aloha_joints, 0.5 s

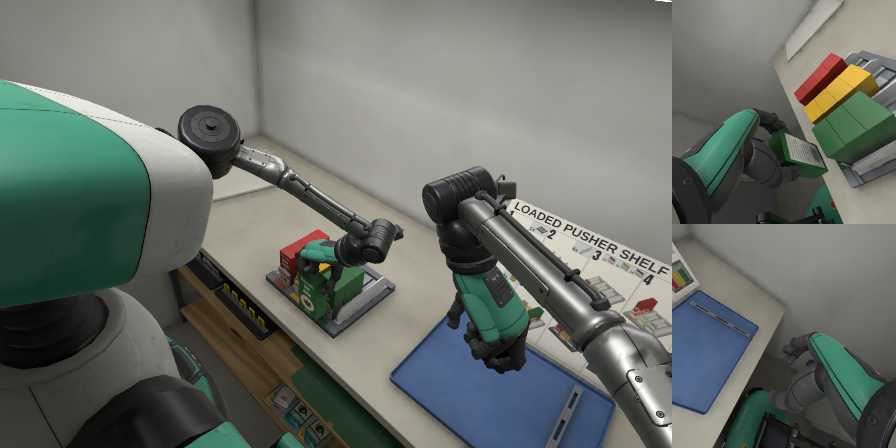R joints 121 49 -103 114 96 -115 153, 405 -220 333, 5 16 -99, -5 -99 -16, 51, tips 15 14 124, 24 80 126, 6 80 125, -10 40 66, -22 39 60. L joints 105 11 -122 83 97 -108 149, 443 130 164, -20 13 -97, -4 -99 -13, 51, tips 15 -15 124, 24 -80 125, 6 -81 125, -10 -43 56, -22 -42 51. Torso joints 357. Base. Camera 11 -291 772, 60 52 -60, 69 -72 6
[1.831, 0.200, -2.130, 1.453, 1.687, -1.881, 2.604, 0.53, 0.015, -0.015, 0.124, 0.024, -0.080, 0.125, 0.006, -0.081, 0.125, -0.010, -0.043, 0.056, -0.022, -0.042, 0.051, 2.104, 0.860, -1.804, 1.983, 1.679, -2.007, 2.671, 0.53, 0.015, 0.014, 0.124, 0.024, 0.080, 0.126, 0.006, 0.080, 0.125, -0.010, 0.040, 0.066, -0.022, 0.039, 0.060, 0.357, 0.000, 0.000, 0.000]

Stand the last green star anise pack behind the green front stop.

[1.773, 0.110, -2.147, 1.210, 1.620, -1.874, 2.510, 0.37, 0.019, -0.057, 0.110, 0.022, -0.058, 0.121, 0.005, -0.059, 0.119, -0.010, -0.043, 0.056, -0.021, -0.041, 0.052, 2.103, 0.858, -1.804, 1.981, 1.679, -2.007, 2.671, 0.53, 0.015, 0.013, 0.124, 0.024, 0.080, 0.126, 0.006, 0.080, 0.125, -0.010, 0.040, 0.066, -0.021, 0.039, 0.059, 0.357, 0.000, 0.000, 0.000]
